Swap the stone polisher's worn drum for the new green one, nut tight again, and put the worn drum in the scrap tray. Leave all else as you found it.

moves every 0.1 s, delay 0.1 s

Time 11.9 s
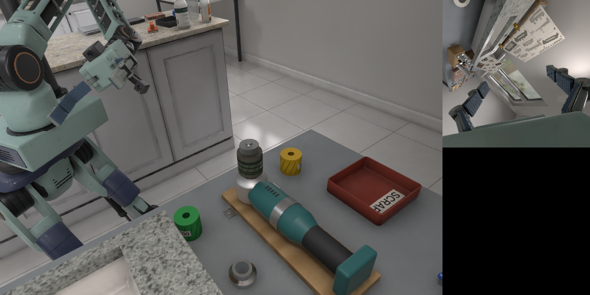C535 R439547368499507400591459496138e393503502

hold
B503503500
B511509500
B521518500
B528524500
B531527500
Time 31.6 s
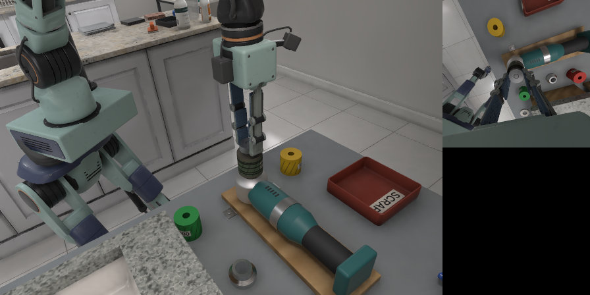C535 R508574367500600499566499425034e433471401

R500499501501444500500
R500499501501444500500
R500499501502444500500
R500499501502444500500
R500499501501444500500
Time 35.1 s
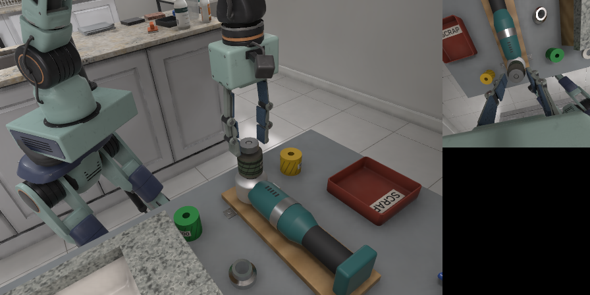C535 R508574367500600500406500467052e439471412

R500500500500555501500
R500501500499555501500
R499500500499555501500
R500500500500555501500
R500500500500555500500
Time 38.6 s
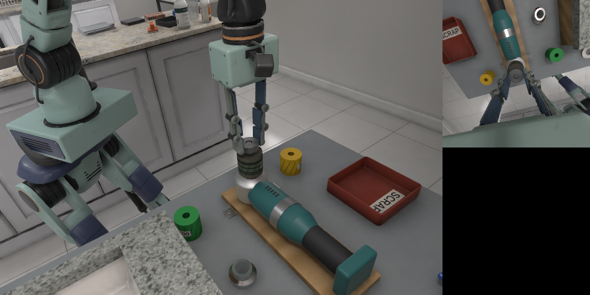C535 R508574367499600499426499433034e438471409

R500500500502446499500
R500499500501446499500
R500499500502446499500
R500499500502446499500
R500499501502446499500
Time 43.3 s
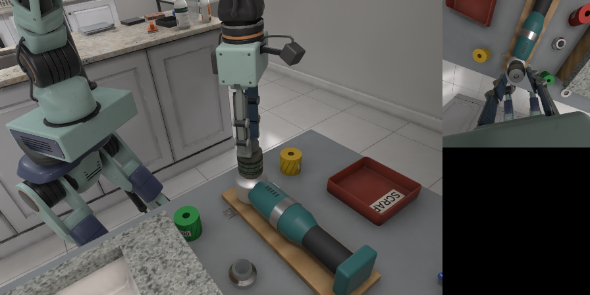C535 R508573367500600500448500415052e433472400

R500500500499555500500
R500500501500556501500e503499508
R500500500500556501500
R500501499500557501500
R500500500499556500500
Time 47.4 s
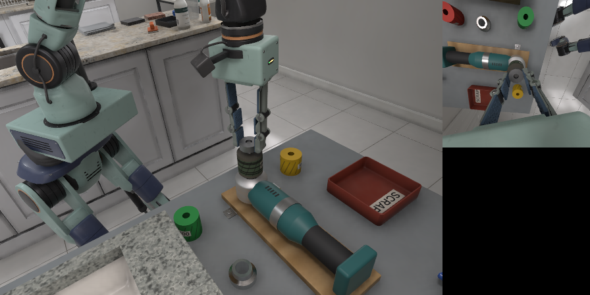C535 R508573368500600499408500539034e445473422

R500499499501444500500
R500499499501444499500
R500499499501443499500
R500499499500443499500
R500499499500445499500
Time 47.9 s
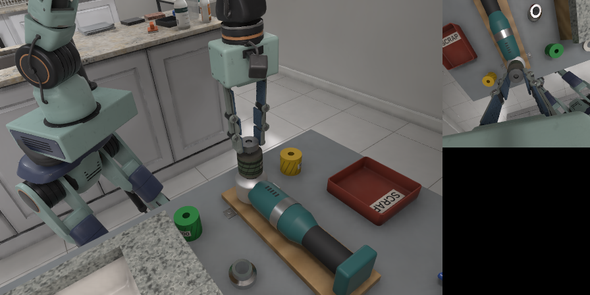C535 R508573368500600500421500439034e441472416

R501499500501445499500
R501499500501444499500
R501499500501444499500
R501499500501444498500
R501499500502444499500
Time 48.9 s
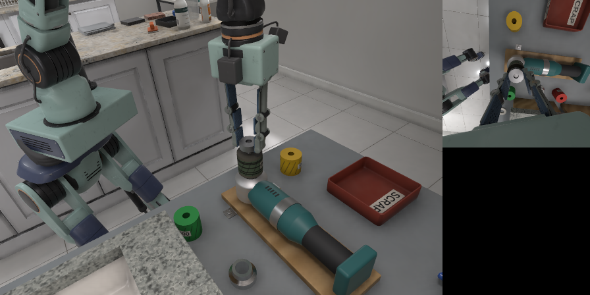C535 R508573367500600499592500462034e436471406

R500498501501444500500
R500497501501443499500
R500497501501444499500
R500498501501452500500
R500500501500466500500
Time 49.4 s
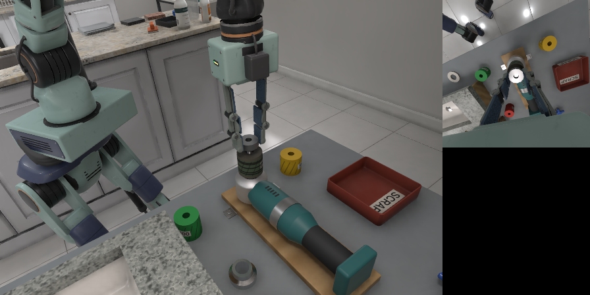C535 R508572367500600500581500559034e433471400

R500500501500477500500
R499499501500481500500
R500499500501481500500
R499500501501481500500e492505483
R500499501500487500500e491505480
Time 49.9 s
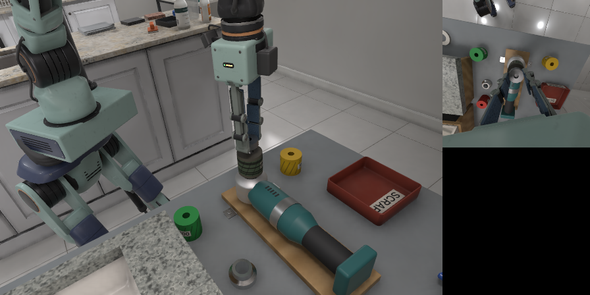C535 R508572367500600500548500588034e431472396

hold
hold
R500500500501500500500
hold
hold
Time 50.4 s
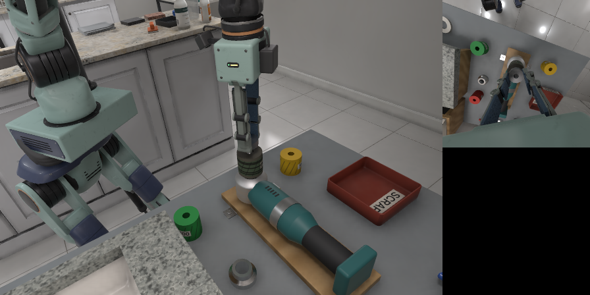C535 R508572367500600500540500591034e430473393

R499491501
R500481501
R501475502500501500500
R504476503499505500500
R514481513500515500500
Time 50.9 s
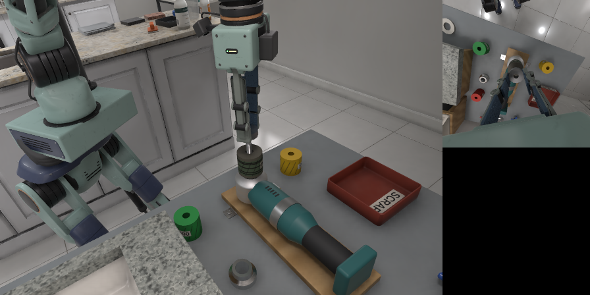C535 R508564368500600500542500591034e428471396

R526488525500527500500
R535500534500536501500
R540511538500541501500
R539523538499540500500
R535532534499537500500
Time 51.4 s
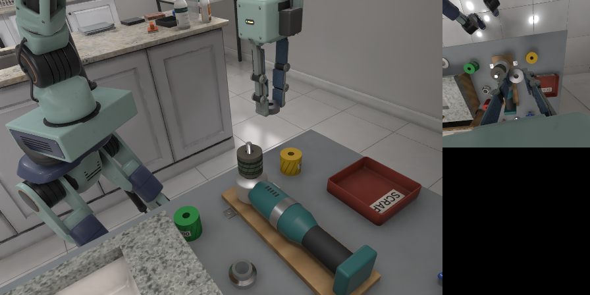C535 R525563383499600500585500552034e443477402

R532538532500535500500
R531542530500533499500
R529544528500531499500
R527545527500530500500
R524547524500526500500
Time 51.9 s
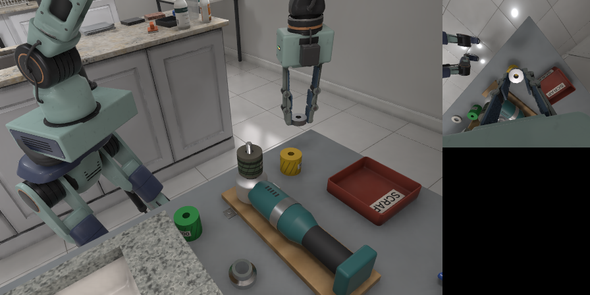C535 R542585400500600500600501493034e461491409

R520546520499521499500
R511539511499513499500
R504531503500505499500
R500521499
R500513499
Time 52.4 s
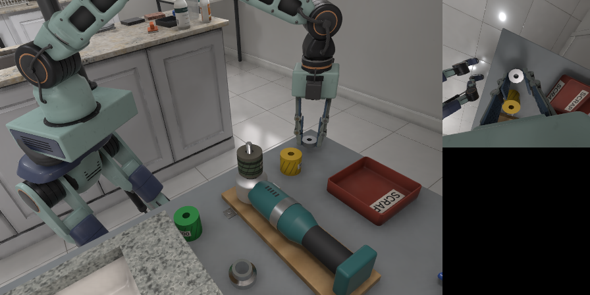C535 R549606407500600500595500468034e469501413

R500505500
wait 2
R500501500
R500503500
R500505500
R500500500
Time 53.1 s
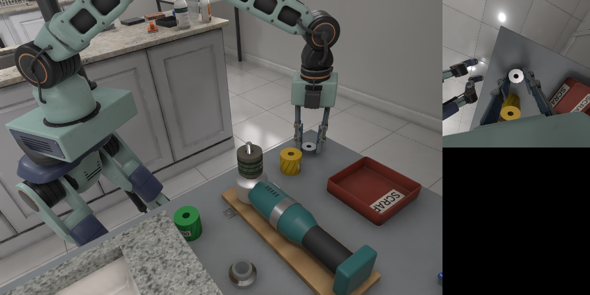C535 R549609407500600500595500468034e469502412

hold
hold
hold
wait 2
R500500500500500500536
hold
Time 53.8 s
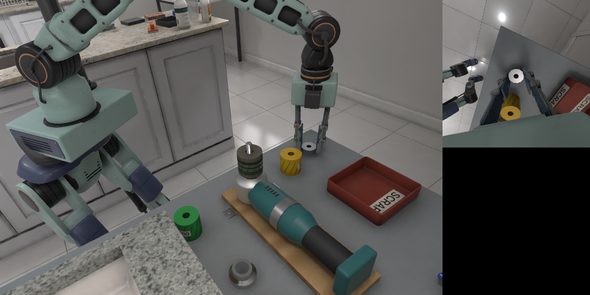C535 R549609407500600500595500468035e469502412

hold
hold
hold
hold
R500498500
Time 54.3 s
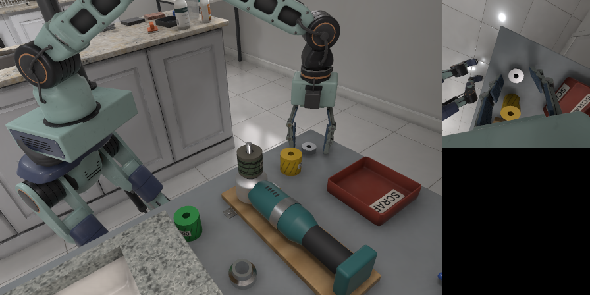C535 R549609407500600500595500468070e469502412

R500488500
R498474499500502500500
R493460494499507499500
R487450489499514497500
R481446485498520496500
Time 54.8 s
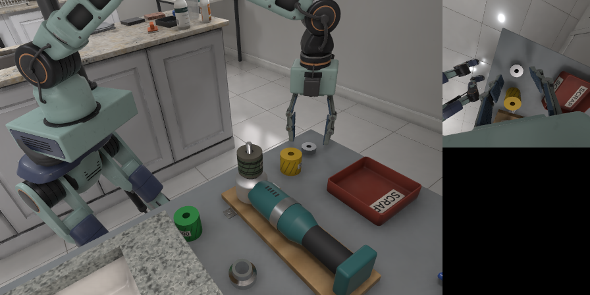C535 R547596405502600499592498461070e462492413

R476447482498525495500
R472451479499530493500
R468454475499534492500
R464464472500538491500
R462475469502542489500
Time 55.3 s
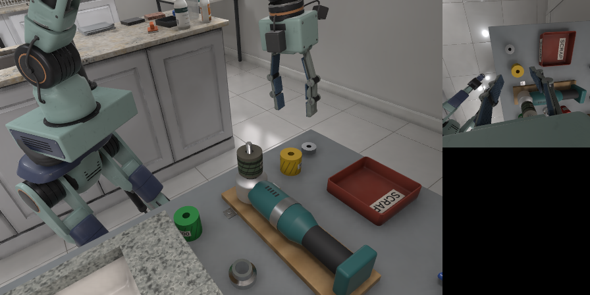C535 R532569394514599493557486419070e439469417

R460486468503543487500
R458496467504544486500
R459508469506542486500
R462517470507539486500
R472524474507532488500
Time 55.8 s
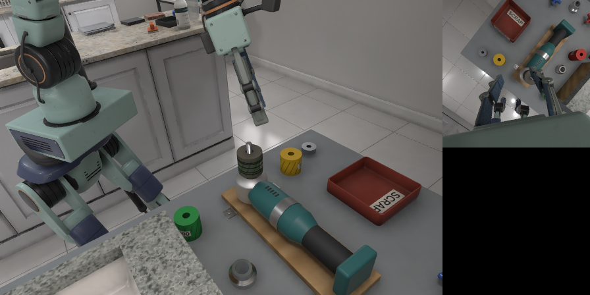C535 R510566377531594483478490403070e417459422

R484529479505523492500
R499532486503511496500
R508532491501503499500
R510524494
R507515497
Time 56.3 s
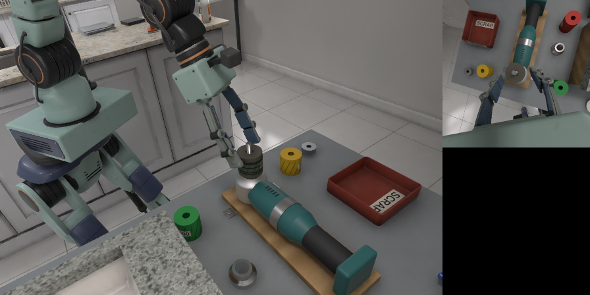C535 R506582368536591480451500413070e424463417

R503507499
hold
hold
R500500500500500500460
R500501500500500500460
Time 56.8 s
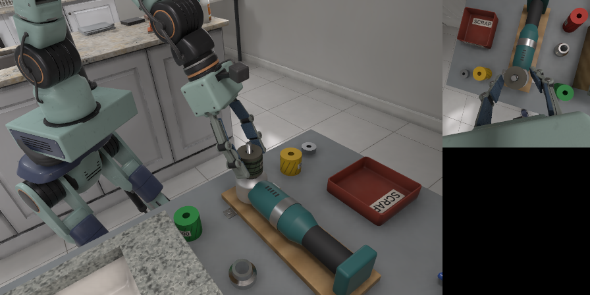C535 R508585368536591480452500412070e426463416

R500502500500500500460
R500501500500500500460
R500499500500500500460
R500489500500500500490
R500477500500500500490
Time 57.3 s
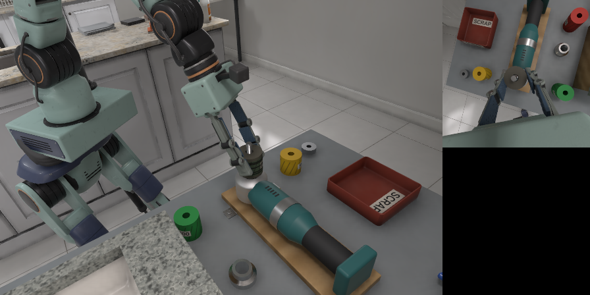C535 R508585368536591480452500412047e425463416

R501467500500500500490
R501463500
R501462500
R502464500
R512470500
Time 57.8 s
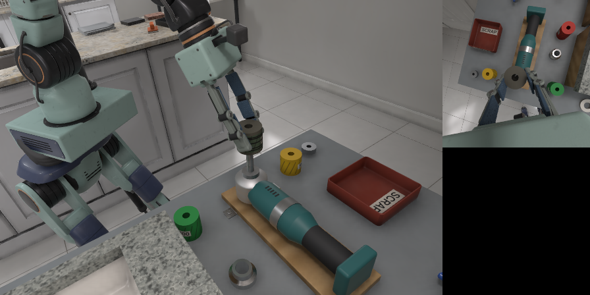C535 R508566368536591480452500412045e416459421

R524479499500499500500
R541489499500497500500
R554498499500496500500
R559511499499496500500
R558522498499496499500
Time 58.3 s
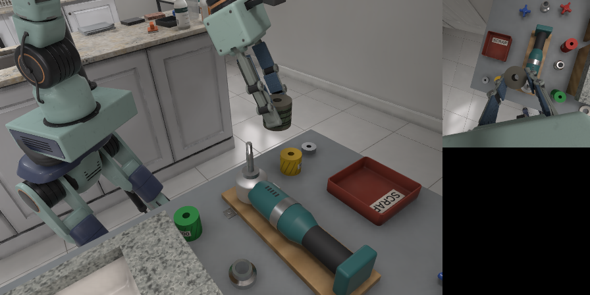C535 R528559367535592482455500411045e432466416

R553531498500496498500
R550536498500496498500
R548539498500496498500
R546540498500497499500
R541538498500498499500
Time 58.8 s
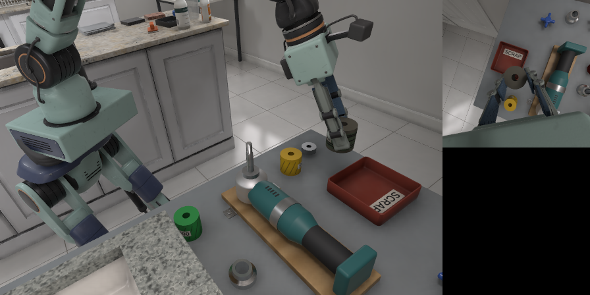C535 R555577366537592485462500408045e456485409

R535535499499498498500
R525525499499498498500
R516515499
R508506499500499499500
R502502500
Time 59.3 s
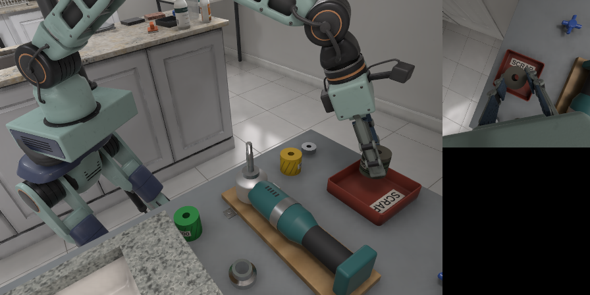C535 R570591365538591485465500406045e466499407

hold
hold
hold
R500510499
R501521499
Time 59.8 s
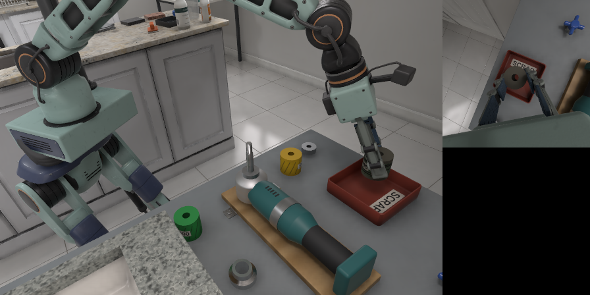C535 R570592365539591485465500406045e466500406

R501528499
R501526500
R500520500
R500514500
R500506500
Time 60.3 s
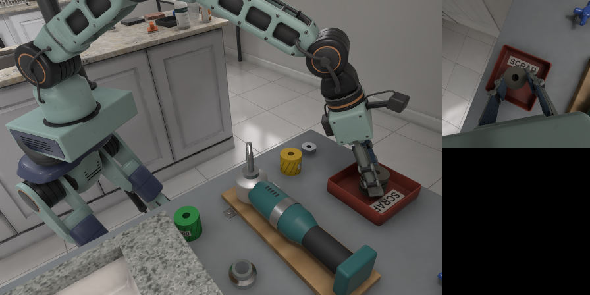C535 R570605365538591486465500406045e469506405

hold
hold
R500501500500500500524
hold
hold
hold
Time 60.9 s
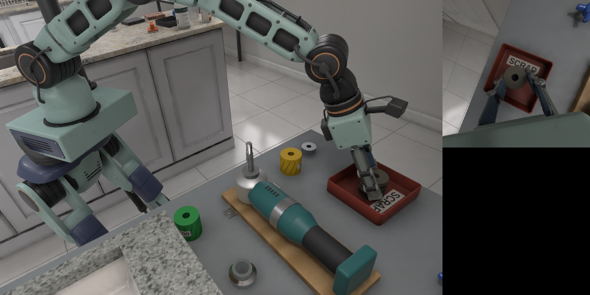C535 R570606365539591486465500406058e469506405

hold
hold
R499498501
R496490502
R492480503
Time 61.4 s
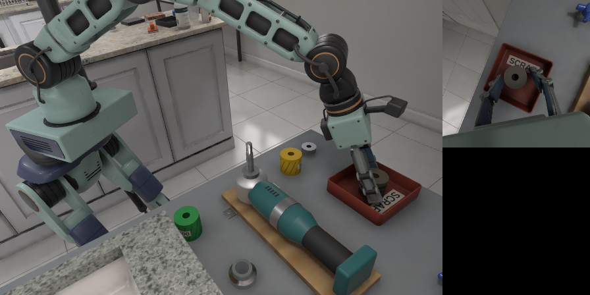C535 R570604366539591486465500406069e468504405

R485465503500502500500
R480455502501504500500
R477448500502507500500
R475449498502510499500
R470451497503513499500
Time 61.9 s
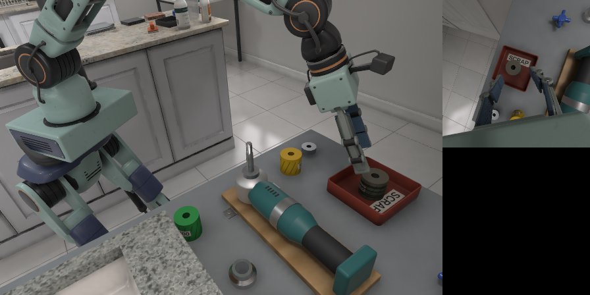C535 R559581366539591483456502410069e457486410

R462455496504515500500
R454467495504516501500
R448478494504517501500
R444489493504518501500
R442496493503518501500
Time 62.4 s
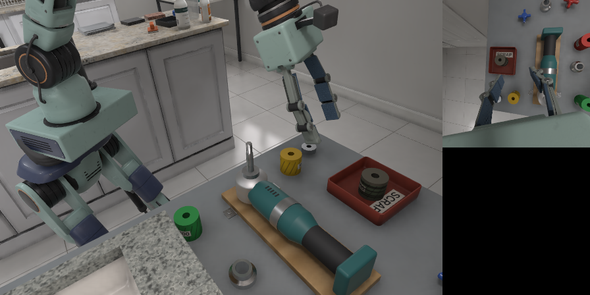C535 R534565363534592479431509428069e438469417

R441500493503518501500
R440501493503519501500
R441502493503518501500
R441504493502518502500
R443512493501519503500
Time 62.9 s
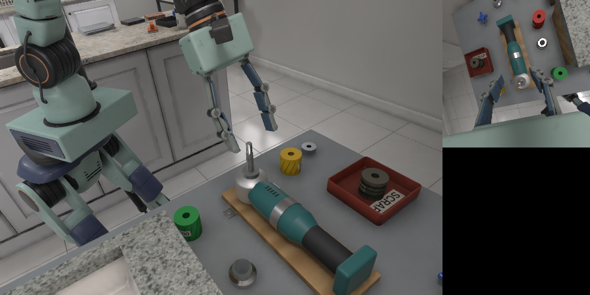C535 R502565360526593473412512455069e419460423

R447522494499519504500
R454534494497518505500
R462541495496517505500
R470542496495514506500
R477538497495511505500e533511509
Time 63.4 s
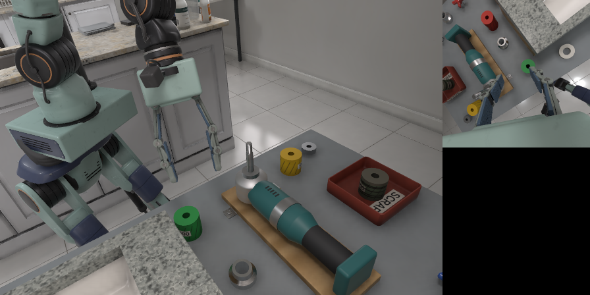C535 R479583357510592463401504485069e421461425

R485528498496508504500
R491518499498505503500
R496508499499503501500
hold
hold
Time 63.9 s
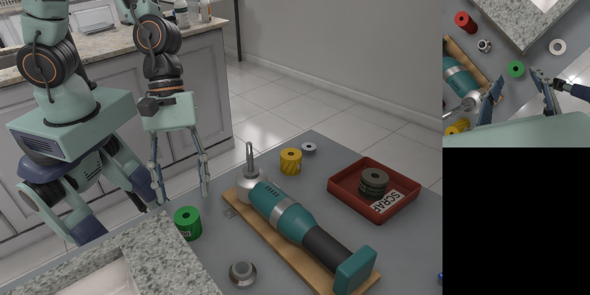C535 R474592356503591459400500493069e430464428

R499500500
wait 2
R500510496
R500521491
R501527489
R501526489
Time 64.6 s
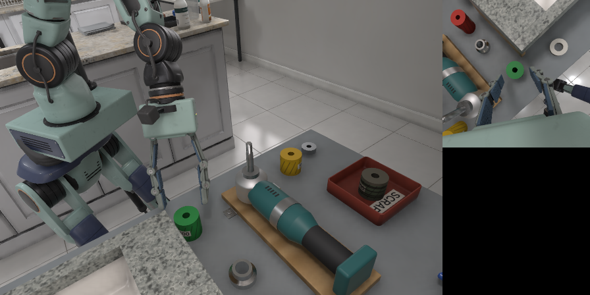C535 R474598354503591459400500493069e437468426

R501521490
R501515493
R500507497
hold
hold
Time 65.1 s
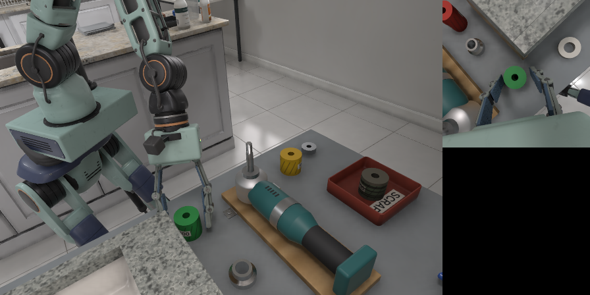C535 R474606350503591459400500493069e444472423

R500500500
R500500500500500500460
R500500500500500500460
R500500500500500500460
R500500500500500500460
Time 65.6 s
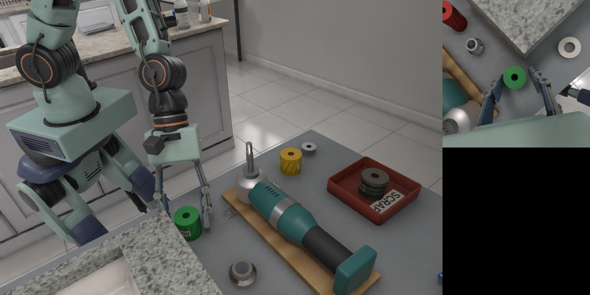C535 R474606350503591459400500493051e443472423

R500500500500500500460
R500500500500500500490
R500500500500500500490
R500500500500500500490
R500498500
R500488500
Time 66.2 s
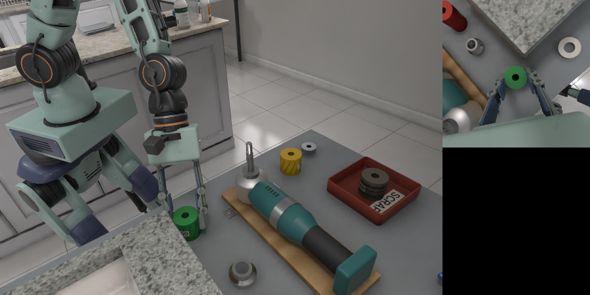C535 R474606350503591459400500493045e443472423

R501475501500499500500
R506460503501496500500
R512449505502491501500
R520445510503483501500
R528446514503476501500
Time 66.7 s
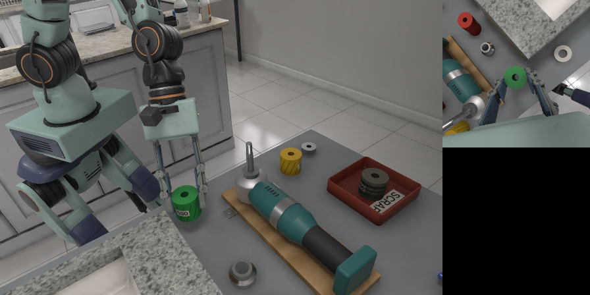C535 R478587352506592461401499483045e425462424

R533448516502472500500
R535452518502471500500
R538458519501468499500
R538470519500467498500
R536489518499469497500
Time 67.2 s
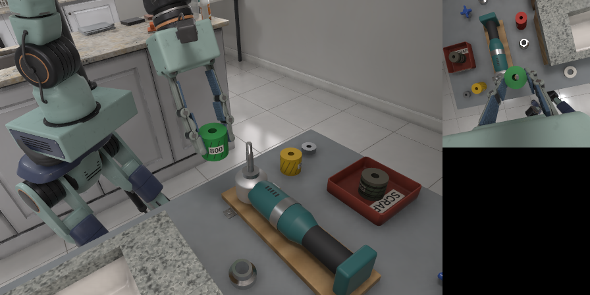C535 R496562362524593472425500434045e413458424

R531505516498474497500
R521514511498482497500
R510515506499490498500
R503510502
hold
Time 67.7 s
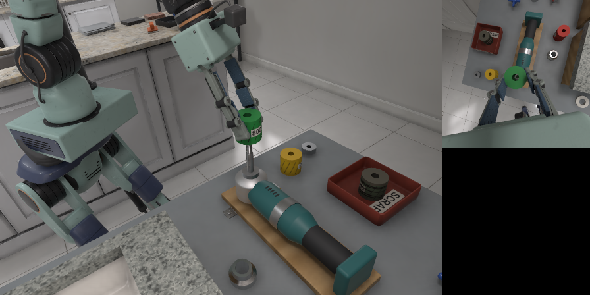C535 R508565368536591480452500412045e417459422

hold
hold
R499504499
R498508500
R498510500
R499508500
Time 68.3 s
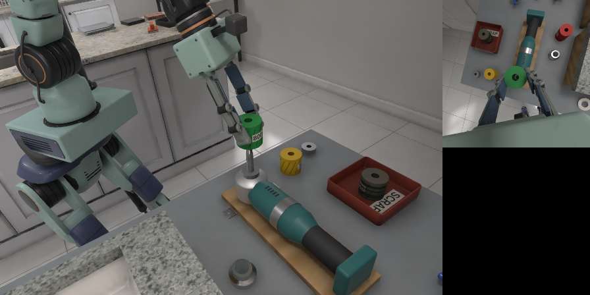C535 R508568368536591480451500413045e418460421

hold
hold
R500499500
hold
R500502500
R500511500
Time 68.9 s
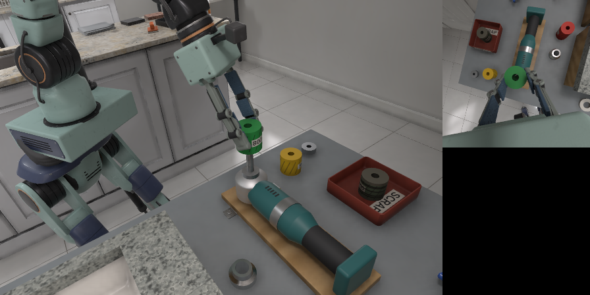C535 R508570368536591480451500413045e419460421

R500522500
R500530500
R499531500
R499524500
R499515500
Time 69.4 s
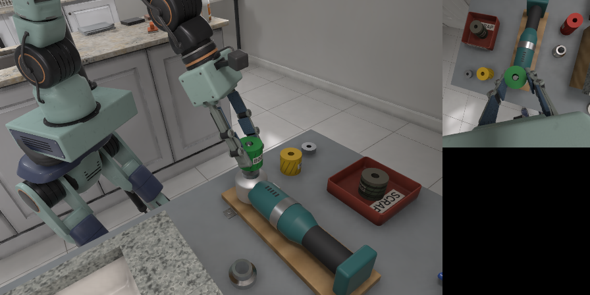C535 R508583368536591480452500413045e426463417

R500506500
R500504500
R500504500500500501500
hold
hold
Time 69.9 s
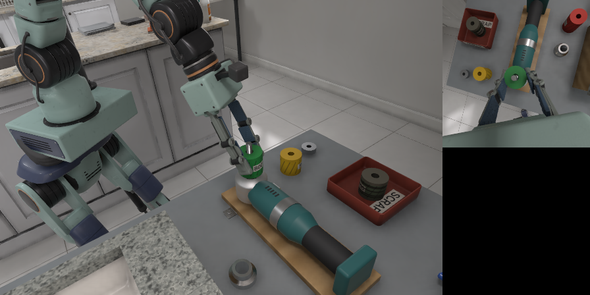C535 R508584368536591479452499413045e426463418

R500500500500500500500
hold
hold
hold
R500500500500500500524
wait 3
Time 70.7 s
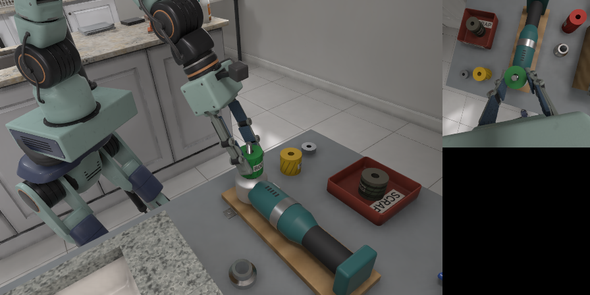C535 R508584368536591479451499413045e426463418

hold
hold
hold
hold
hold
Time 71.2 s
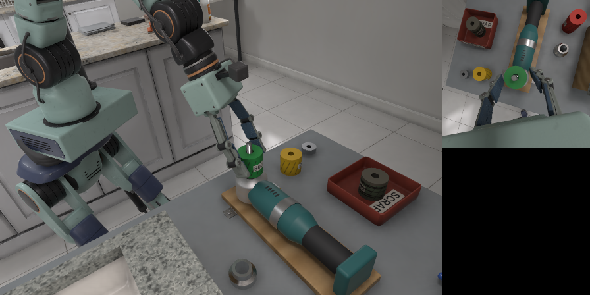C535 R508584368536591479451499413069e426463418

R497494501501500500500
R493485503
R489474506499498501500
R488467507498495502500
R492469506497489505500
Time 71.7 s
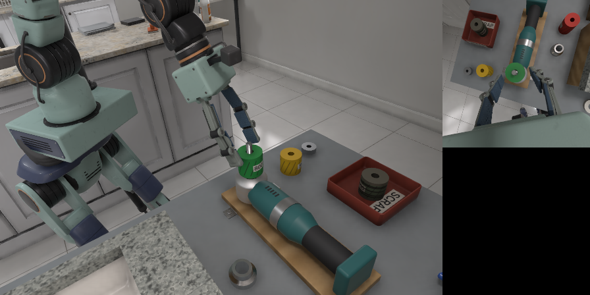C535 R504574370536591480455498411069e418460421

R498475504496481509500
R512484511495474512500
R525489520494469513500
R537495529495467512500
R544498534496468511500
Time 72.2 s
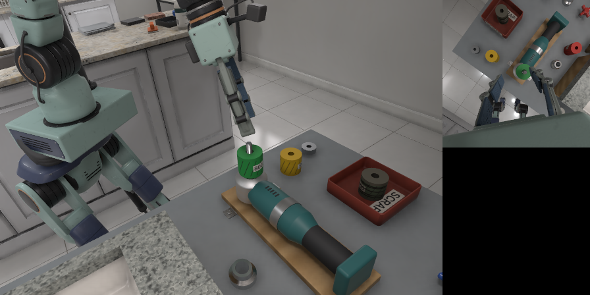C535 R512565378525596486503484401069e422461421

R547500536497469510500
R547500537498470510500
R547502536499470509500
R547504536499469508500
R542514533500469507500
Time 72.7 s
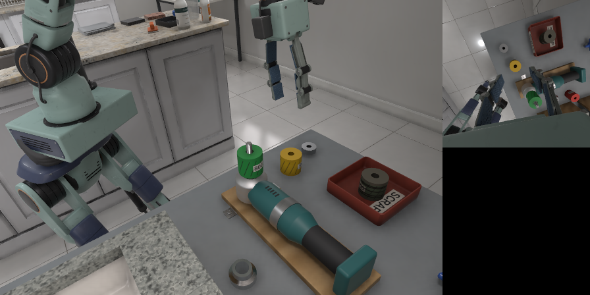C535 R537566398512599492559487421069e446474419

R536525528501470507500
R525540518502473506500
R513551509502477504500
R504553503502481503500
R501547500502485502500
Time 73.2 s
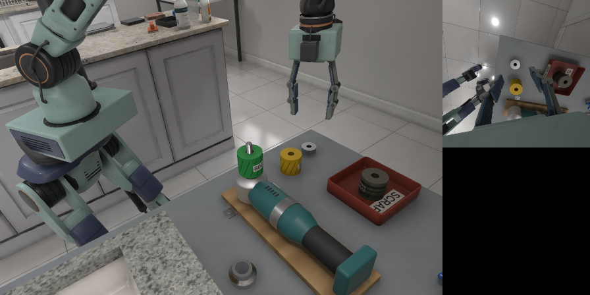C535 R549588407502600498590498457069e464493416

R500535500502489501500
R500523500501493501500
R500511500
R500504500
hold
